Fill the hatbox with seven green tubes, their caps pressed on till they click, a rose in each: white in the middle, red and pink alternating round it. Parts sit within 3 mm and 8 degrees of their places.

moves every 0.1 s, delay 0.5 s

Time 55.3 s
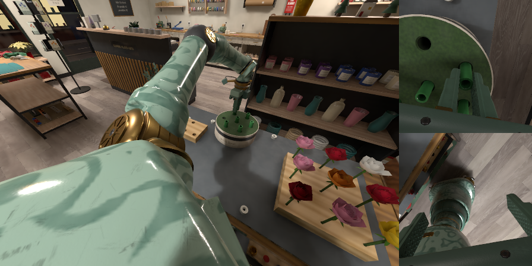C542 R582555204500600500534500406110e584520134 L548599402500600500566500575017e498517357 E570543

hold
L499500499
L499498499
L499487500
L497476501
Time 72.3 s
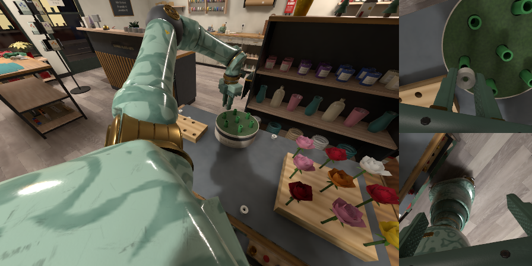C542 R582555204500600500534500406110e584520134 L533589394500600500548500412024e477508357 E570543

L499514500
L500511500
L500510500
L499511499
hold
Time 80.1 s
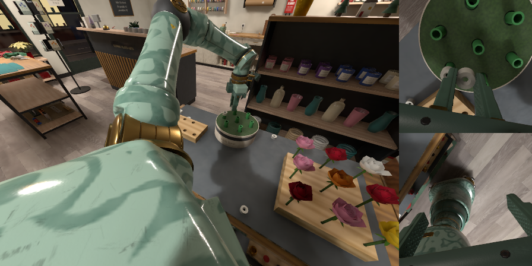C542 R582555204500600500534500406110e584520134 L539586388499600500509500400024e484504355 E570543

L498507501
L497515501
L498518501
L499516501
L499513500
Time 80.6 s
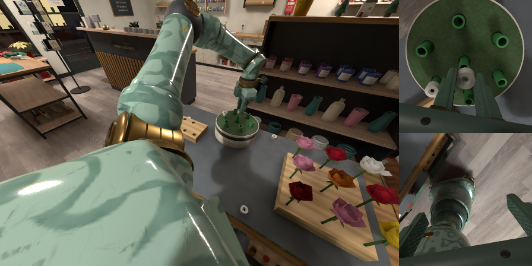C542 R582555204500600500534500406110e584520134 L548589385500600500515500401024e489505354 E570543

L499511499
L499510500
L499511500
hold
L498511501
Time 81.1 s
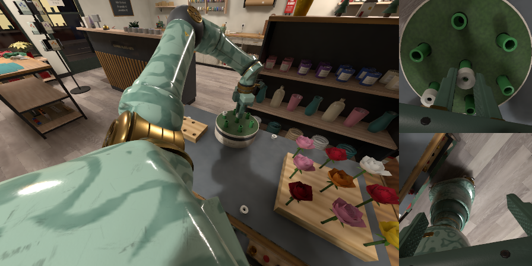C542 R582555204500600500534500406110e584520134 L547595385500600500515500401024e490508356 E570543

hold
hold
L498503500
L498498501499500501518
L499497501
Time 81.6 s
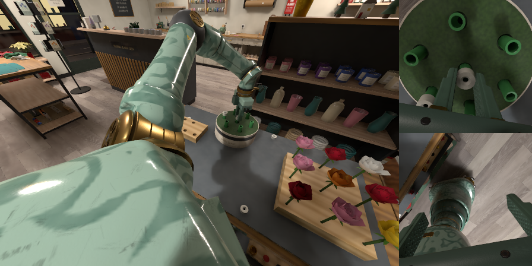C542 R582555204500600500534500406110e584520135 L548599385500600501515501401024e491510357 E570543

L499496499500500500500
hold
L499497500
L499488501
L497478502500499500500
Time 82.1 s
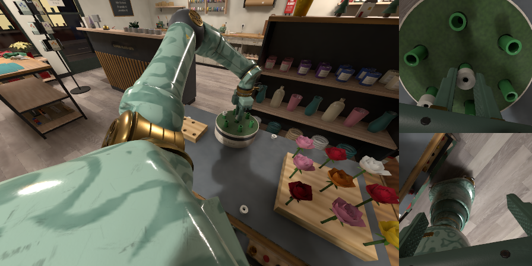C542 R582555204500600500534500406110e584520134 L547599385500600500515500401035e490509356 E570543

L482479508500493500500
L466487516500487500500
L456498521500483500500
L453504523500482500503
L452507524500481501500
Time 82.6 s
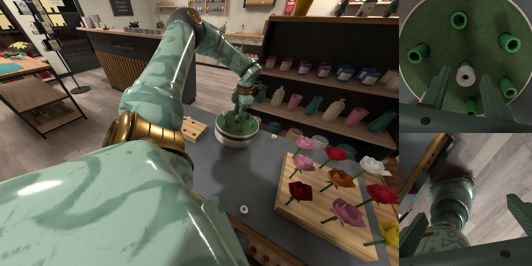C542 R582555204500600500534500406110e584520134 L547597385500600500515500401042e489508356 E570543

L452507523500481501500
L452506523501482501500
L452506524501482501500
L452507524500481501500
L452508523500481500500
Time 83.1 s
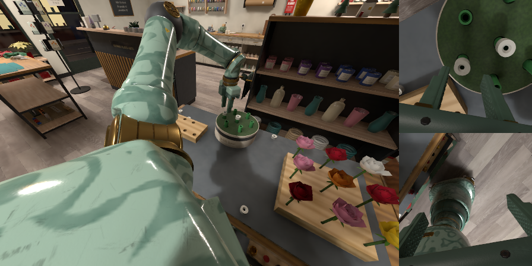C542 R582555204500600500534500406110e584520134 L532591392501600500534500406044e475507356 E570543

L453510523501482500500
L456515521501483501500
L465524518500487501500
L475533513500490501500
L485533507
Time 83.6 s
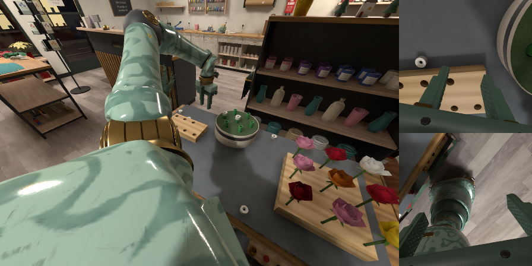C542 R582555204500600500534500406110e584520134 L505595406500600500567500425045e462510356 E570543

L494526502501498500500
L498514500
hold
hold
hold
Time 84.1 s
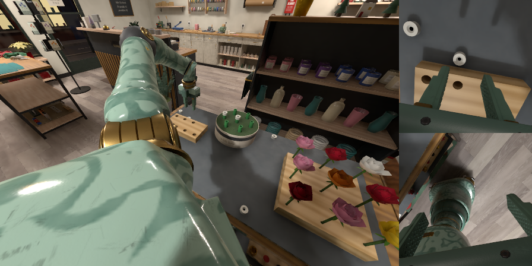C542 R582555204500600500534500406110e584520134 L485606416500600499584499446045e457519358 E570543

L500506500
L500514499
L499519499
L499520499
L499518499
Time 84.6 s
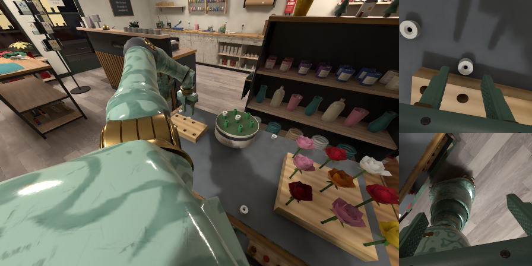C542 R582555204500600500534500406110e584520134 L483613417500600500585500448045e456523359 E570543

L500515498
L500508499
hold
hold
L500499500500500500460
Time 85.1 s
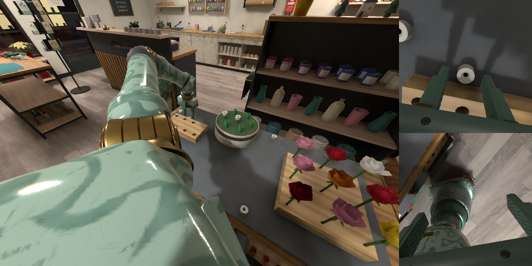C542 R582555204500600500534500406110e584520134 L483622417500600500585500448045e456529360 E570543

L500499500500500500460
L499500500500500500463
hold
L500498499
L500487499
L500474500
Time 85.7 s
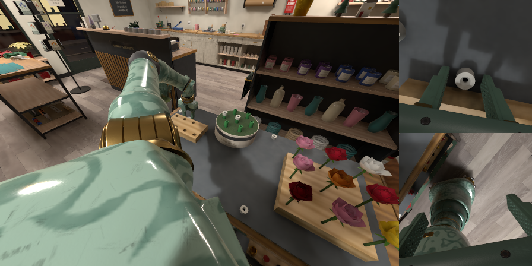C542 R582555204500600500534500406110e584520134 L483624416500600500585500448037e456532360 E570543

L503460499
L507452497
L517453494
L529460491
L540472488
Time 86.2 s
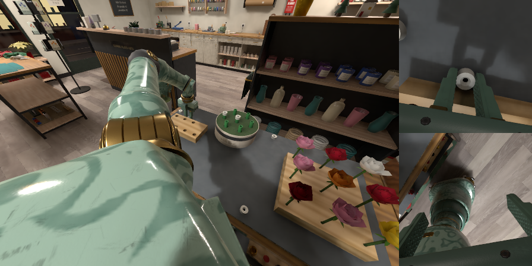C542 R582555204500600500534500406110e584520134 L483623416500600500585500448024e456530360 E570543

L547483486
L551491485
L552494485
L552495485
L552494485
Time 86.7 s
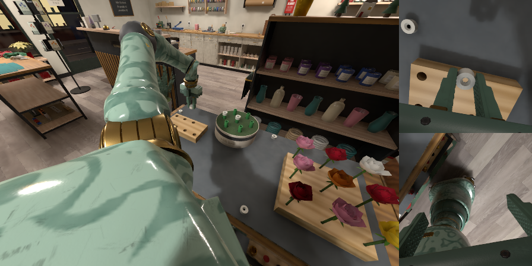C542 R582555204500600500534500406110e584520134 L488602415500600501585500448024e458514357 E570543

L551494485
L552494485
L552494485
L552494485
L551494486
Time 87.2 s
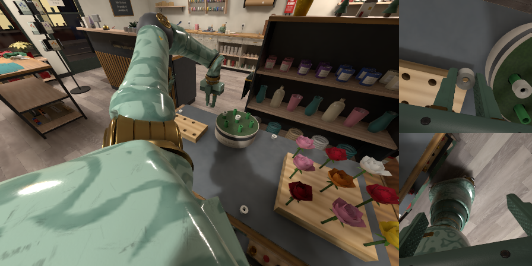C542 R582555204500600500534500406110e584520134 L514594407499600500585501448024e471511358 E570543

L549494486
L539495488
L528497492
L514498496
hold
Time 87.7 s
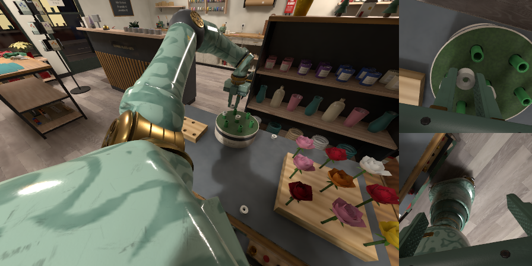C542 R582555204500600500534500406110e584520134 L544591398499600500585501448024e492510356 E570543

hold
L499499500
hold
hold
L499507501
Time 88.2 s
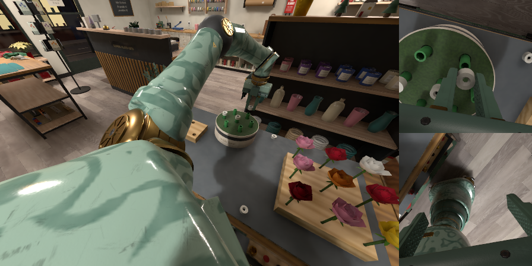C542 R582555204500600500534500406110e584520134 L563589393499600500586501448024e508512351 E570543

L499515502
L499518502
L499516501
L499513500
L499511499
L499510500
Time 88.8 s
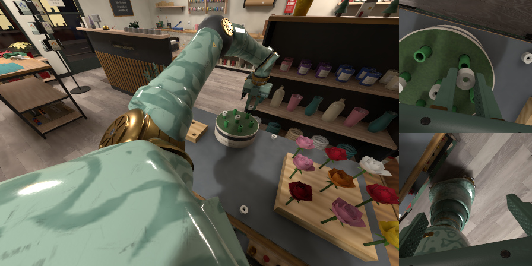C542 R582555204500600500534500406110e584520134 L563590393500600500585500448024e508513352 E570543

L499511500
L499512500
hold
L499511500
hold
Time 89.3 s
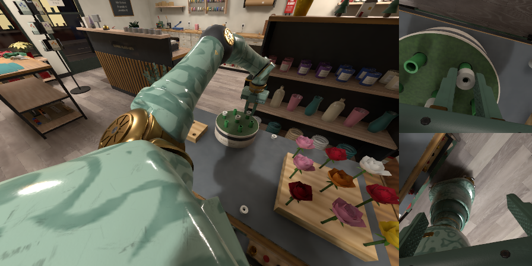C542 R582555204500600500534500406110e584520134 L563598394500600500586500448024e509517353 E570543

hold
L499513500
L499514500
L499514500
hold
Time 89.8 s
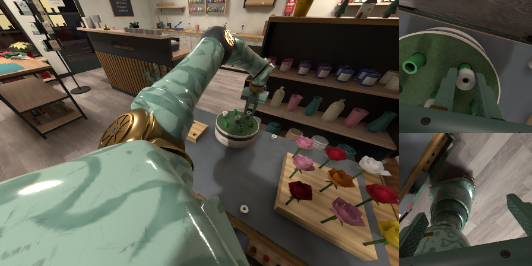C542 R582555204500600500534500406110e585520135 L563599394500600501586500448024e510517353 E570543

hold
hold
L499506500
L499501500
L499496500
L499492500500500500512
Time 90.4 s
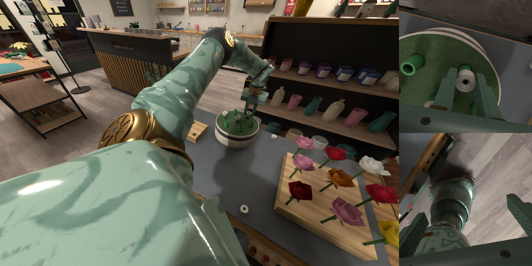C542 R582555204500600500534500406110e585520135 L563600394500600501586500448024e510518353 E570543

hold
L499496499
L500499500
L500499500
L500495500
L499489500
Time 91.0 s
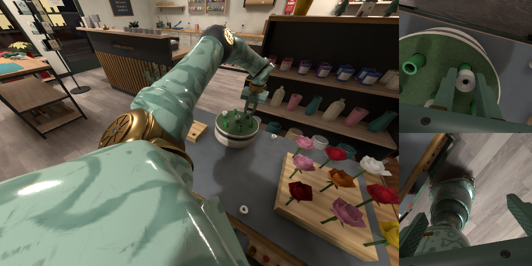C542 R582555204500600500534500406110e584520134 L562598393500600500586500448036e509516352 E570543

L499487500
L500490499
L500494499
hold
hold
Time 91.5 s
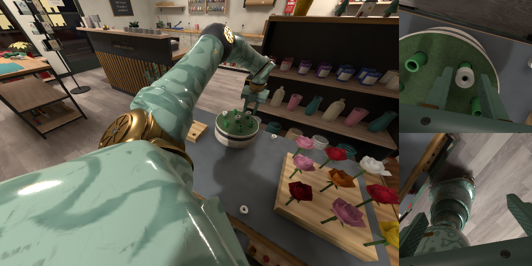C542 R582555204500600500534500406110e584520134 L562597393500600500586500448036e509516352 E570543

L499500500500500500474
hold
L500500500
hold
hold
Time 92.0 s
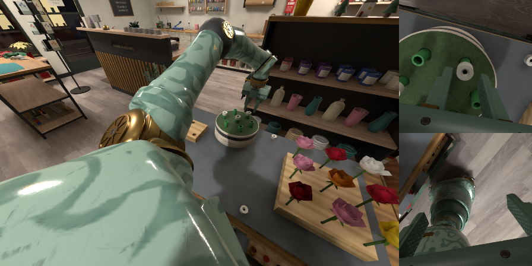C542 R582555204500600500534500406110e584520134 L562592393500600500586500448036e508513352 E570543

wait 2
L499504500
L499509500
L500511500
L500510500
L499511500
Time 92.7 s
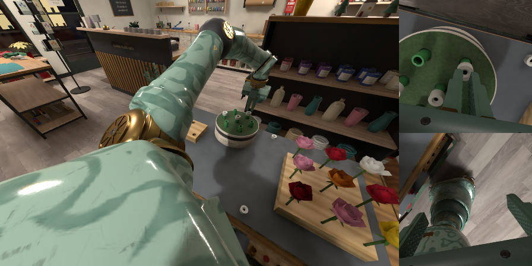C542 R582555204500600500534500406110e584520134 L562592393500600500586500448009e508513352 E570543

L499514500
L499515500
hold
hold
L499501501
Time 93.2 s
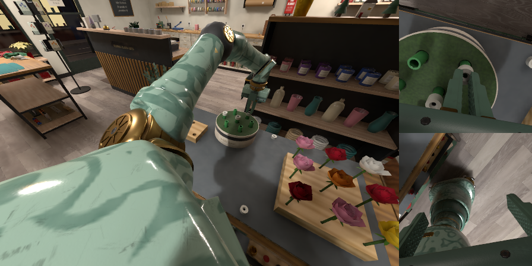C542 R582555204500600500534500406110e584520135 L563595394500600501586500448009e509515353 E570543

L498488499498500501503
L497475489498500501500
L493470474497499501507
L489485459496498502500
L487505450494497504504e483484499
L486515447493497504500
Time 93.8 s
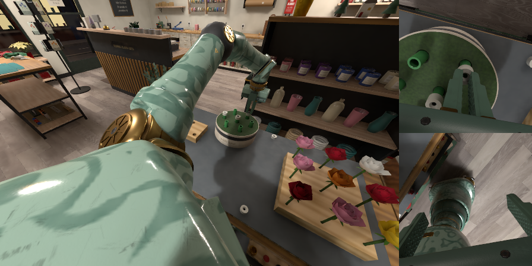C542 R582555204500600500534500406110e584520135 L563595394500600501586500448009e509515353 E570543

L487515446493498504504
L486514444493498504500e491497501
L486514444493497504504e490503505
L486515445492497503500
L487515445492497503504
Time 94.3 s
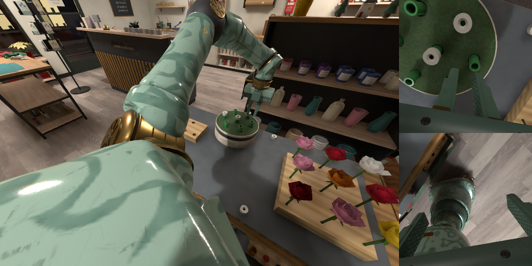C542 R582555204500600500534500406110e584520134 L558589375496600493587500451020e502505351 E570543

L487514444493497504500
L487514444493497504504
L487515444492497503500
L487514445492498503504
L486514445492497503500
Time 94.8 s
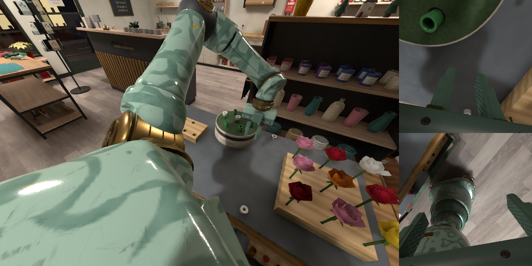C542 R582555204500600500534500406110e584520134 L551597346490598480589500455032e497503352 E570543

L487514445492497503503e511517504
L487514445493497502500e514519503
L488513448493497502500e519516499
L490510456494498502500
L492508468495498502500
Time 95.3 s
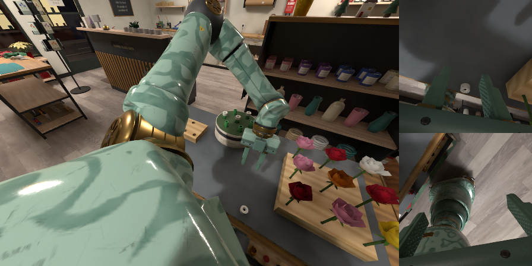C542 R582555204500600500534500406110e584520134 L544605316485594468591501459040e501504351 E570543

L496504483
L499501494498500500503
hold
hold
hold
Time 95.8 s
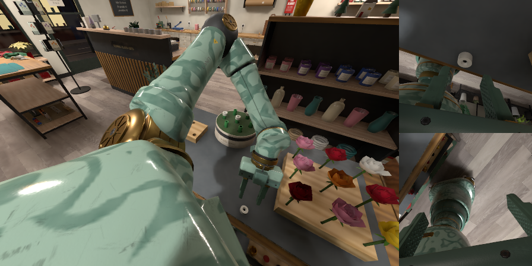C542 R582555204500600500534500406110e584520134 L538611290482589457593501463043e510511350 E570543

hold
L498511501
L496522501
L496525500
L497521500
L498512500
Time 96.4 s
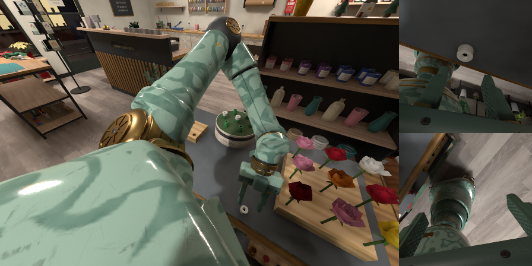C542 R582555204500600500534500406110e584520134 L537612288482588455593500463046e512513350 E570543

hold
L500500500
L500500500501500499460
L500500500501500499460
L500499500500500500474
